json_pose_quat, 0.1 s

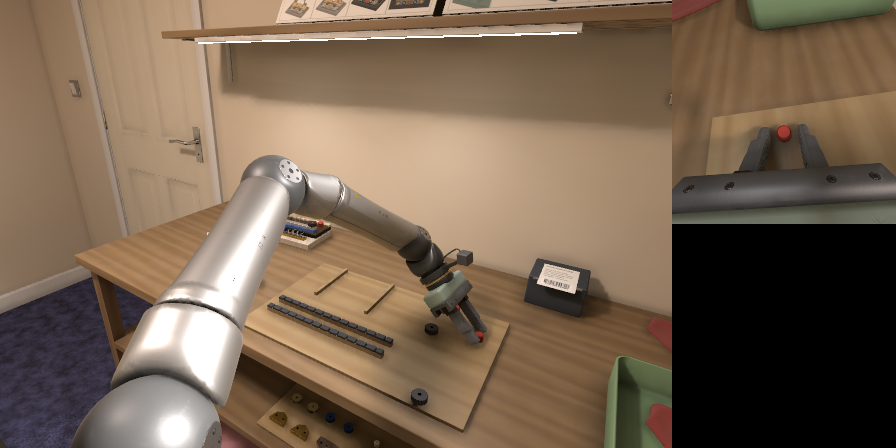R 649 -134 824, -6 -71 -70, -100 8 1, 34. Base. Camera -75 -264 1343, 77 51 -38, 55 -83 0
{"arm": {"position": [0.649, -0.134, 0.824], "rotation": [0.284, 0.628, -0.677, 0.259], "gripper": 0.034}, "base": [0.000, 0.000, 0.000]}

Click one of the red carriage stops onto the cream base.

{"arm": {"position": [0.649, -0.135, 0.825], "rotation": [0.260, 0.636, -0.686, 0.239]}}
